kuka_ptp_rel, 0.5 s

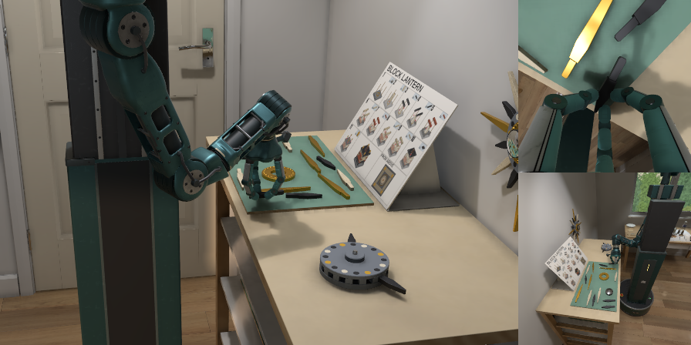R joints -118 16 103 37 -100 124, -164 322 44, 1 0 -100, 99 11 1, 19, tips 0 -19 152, 16 9 152, -14 8 152. Torso joints 724. Base. Camera 1344 -31 742, -90 21 -39, 22 98 2

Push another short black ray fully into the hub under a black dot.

PTP_REL {A1 16.01, A2 -4.86, A3 14.18, A4 -14.61, A5 3.23, A6 26.53}
GRIP(4.1)
